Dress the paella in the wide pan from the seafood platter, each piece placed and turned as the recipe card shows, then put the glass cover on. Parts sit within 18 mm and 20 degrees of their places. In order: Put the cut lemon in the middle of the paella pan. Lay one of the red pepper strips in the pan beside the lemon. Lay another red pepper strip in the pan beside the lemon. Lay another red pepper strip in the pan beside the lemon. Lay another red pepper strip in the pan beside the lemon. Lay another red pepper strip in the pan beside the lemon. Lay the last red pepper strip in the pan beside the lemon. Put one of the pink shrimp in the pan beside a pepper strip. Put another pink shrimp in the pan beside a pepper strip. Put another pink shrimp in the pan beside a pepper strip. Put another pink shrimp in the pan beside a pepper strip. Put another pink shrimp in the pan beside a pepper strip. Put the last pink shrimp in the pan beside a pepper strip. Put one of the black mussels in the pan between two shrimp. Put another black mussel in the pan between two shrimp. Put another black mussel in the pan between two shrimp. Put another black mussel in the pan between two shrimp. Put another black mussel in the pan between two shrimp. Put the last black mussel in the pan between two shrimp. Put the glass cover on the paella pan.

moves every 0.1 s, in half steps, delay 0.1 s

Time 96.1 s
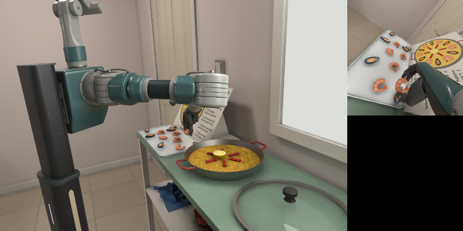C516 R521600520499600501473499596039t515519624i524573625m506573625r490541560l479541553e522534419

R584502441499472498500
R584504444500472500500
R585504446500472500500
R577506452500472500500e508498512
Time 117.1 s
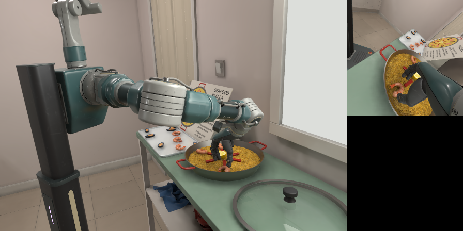C516 R537602454500600500450500587047t515516625i524577626m506578626r490541561l478540555e493532385

R468486598500470500500r500500502l501499503
R464490605500470500500r500500502
R464494605500470500500l500500502
R464498605500470500500r500500502
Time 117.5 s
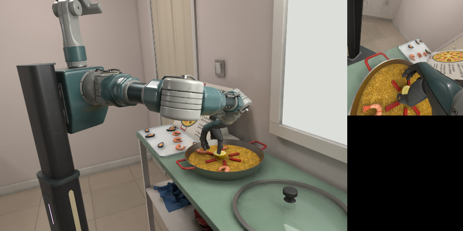C516 R531600475500600500432500573047t515516625i524577626m506577626r490541563l479539558e506532395

R464498605501470502500r500500502l500500502
R462498603501470502500
R462498603500470500500r500500502
R462498603500472500500e556504599
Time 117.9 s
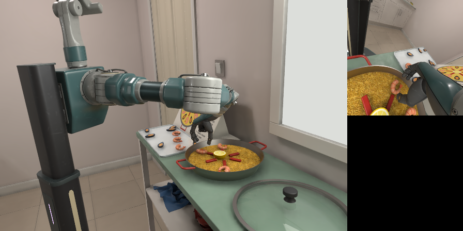C516 R524600498499600499417500556047t515516625i524577626m506577626r490540565l479539560e520534413

R461498605502472499500e549500606
R464498605502470499500e541500612
R462500603502470499500e533504619
R462500603500470500500
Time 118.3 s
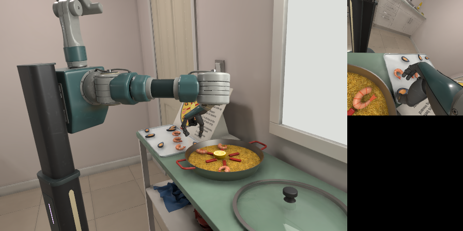C516 R516600520500600499407500537047t515516625i524577626m506577626r490540566l479539560e529534437

R462498603500470500500
R462498603503470500500
R462500603503472500500e495506623
R462504603502472499500e484506629
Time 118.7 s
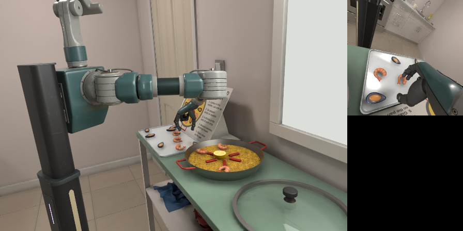C516 R509600543499600500401499516047t515516625i524577626m506577626r490540566l479539560e530536464

R464508602502470499500e473510628
R464516599500470500500e461518626
R464524594502470499500e451522624
R470534576502470499500e446526607
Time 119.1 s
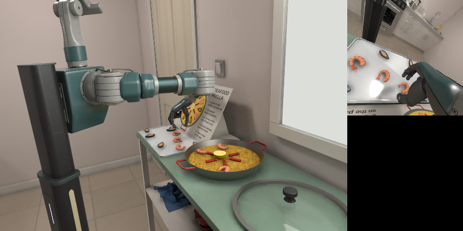C516 R502604564499600499400499494047t515516625i524577626m506577626r490540566l479539560e522539491

R479536552502474499500
R488524526502484499500
hold
R499500498
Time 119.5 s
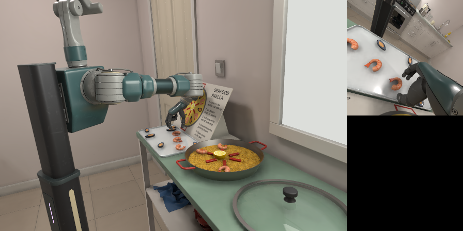C516 R499609572499600500402499481047t515516625i524577626m506577626r490540566l479539560e516543502

hold
R496502498500498500500
R491510489500494500500
R489518481500490500500
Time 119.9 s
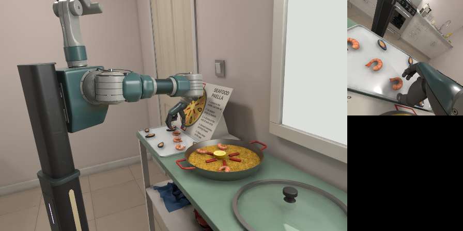C516 R499610571499600500402499479047t515516625i524577626m506577626r490540566l479539560e516543502

R491526484
R495528494
R497524500
R497516500
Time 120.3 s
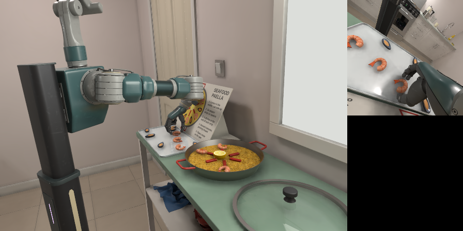C516 R498616569499600500403499476047t515516625i524577626m506577626r490540566l479539560e516546501

R497508500
R496504498
hold
Rm501501500
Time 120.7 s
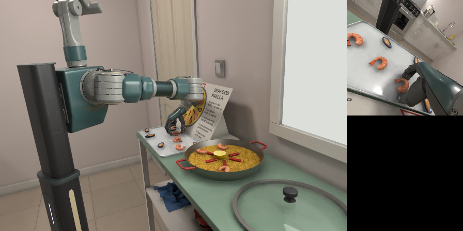C516 R498616569500600500403500476047t515515624i524577626m506577626r490540566l479539560e516547501

Rt500503500i500496500m501497500
Rt500509500i500490500m500491500
Rt500512500i500488500m500487500
Rt500512500i499493500m500494500
Rt500504499i499498499m500500499l500500499
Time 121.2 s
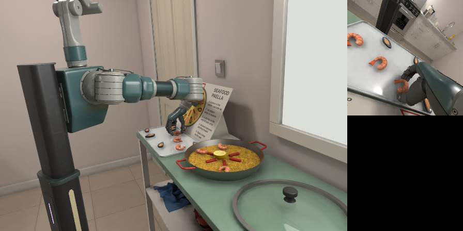C516 R498616569500600500403500476039t515517625i525570626m506571626r490540566l479539560e516547501

Rt500507498m500499498r500500497l500500498
Ri499497498l501500497
R496494498
R496482498r500500497l501501497
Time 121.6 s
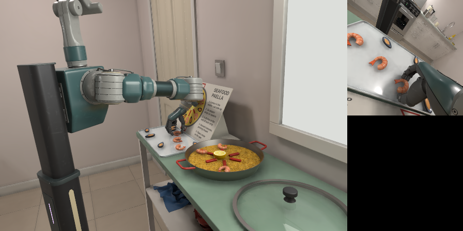C516 R498616569500600500403500476040t515517624i524571625m506572625r491540563l479539557e516547501

R497468500500500500500e504480499
R497462497500502500500e507474496
R501460489500514500500i500497500r499501498l500501498
R503462479500530500500
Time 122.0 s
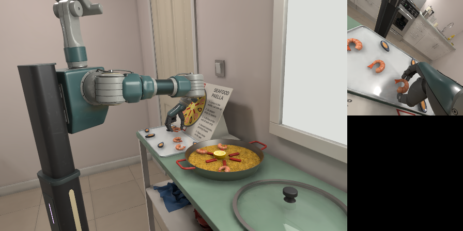C516 R498609568500600500402500480040t515517624i524571625m506572625r490541561l479540555e518542499

R506468464500538500500
R507472452498538501500
R509476443498536501500
R510480438500536500500
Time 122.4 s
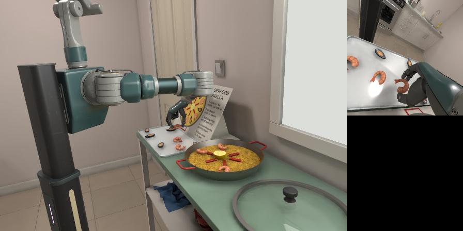C516 R500603559499600500400499507040t515517624i524571626m506572625r490541560l479541554e526539482

R512486434500538500500e526480404
R511488433500538500500e519482402
R511492433500538500500
R511496433498538501500
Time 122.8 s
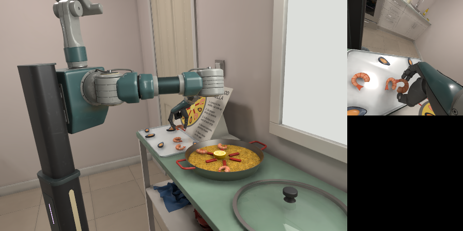C516 R503600545500600500406500535040t515517624i524571626m506572625r490541560l479541554e531535461

R511498433498536501500
R511498433500536500500
R511498433500536500500
R512498431500538500500
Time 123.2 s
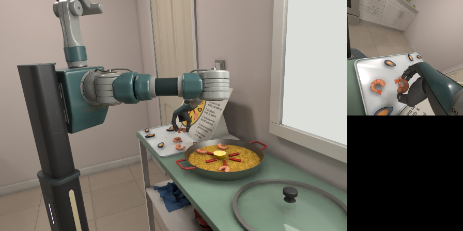C516 R506600530499600500419499559040t515517624i524571626m506572625r490541560l479541554e529534440

R512500431500538500500
R511500433499536498500
R511500433497536500500
R512498434500536500500
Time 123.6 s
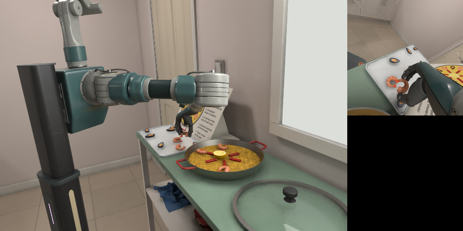C516 R509600516500600500438500579040t515517624i524571626m506572625r490541560l479541554e523534420

R511500433500536500500
R511500433500538500500
R511498433499538498500
R512498434499536498500
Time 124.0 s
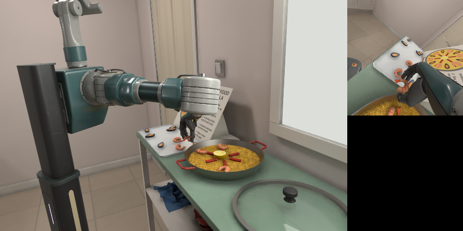C516 R512600501500600500462499593040t515517624i524571626m506572625r490541560l479541554e512534402

R512500434500536500500e430500428
R512500434500538500500e427500433
R511500433498538501500e425500438
R512500434497536500500e425500443
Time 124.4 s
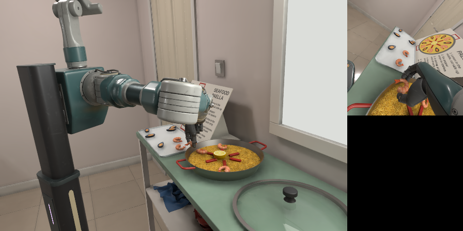C516 R515600487499600501489499599040t515517624i524571626m506572625r490541560l479541554e497533387

R512504434499536498500e425496449
R512504434500536500500
R510506438500538500500
R510506447500538500500
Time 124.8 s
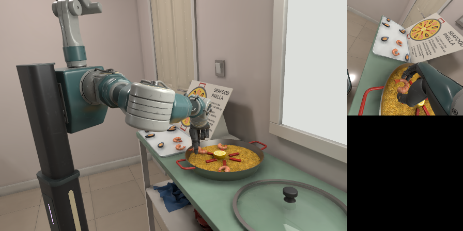C516 R518601473500600501517499599040t515517624i524571626m506572625r490541560l479541554e481532378

R508510457499536498500
R507512465497534500500e460498484
R503508482500522500500
R500502497500508500500
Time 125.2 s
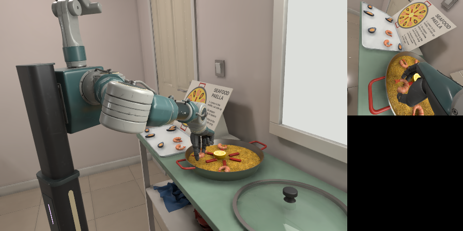C516 R519603465500600501539499592040t515517624i524571626m506572625r490541560l479541554e472531374

R500500503
hold
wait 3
R500500503
hold
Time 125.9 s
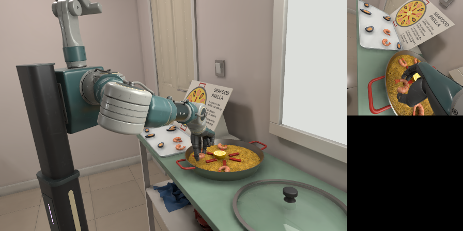C516 R520603465500600500539500592040t515517624i524571626m506572625r490541560l479541554e473531375

hold
hold
R497512505500506500500
R495522510500512500500
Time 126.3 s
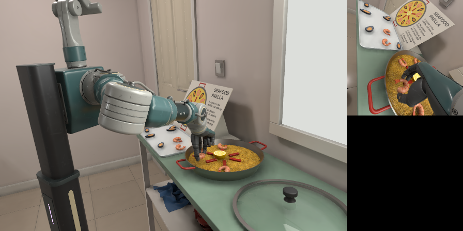C516 R520604465500600500541500591040t515517624i524571626m506572625r490541560l479541554e473531375

R495528510
R497530505
R498526501
R498516501
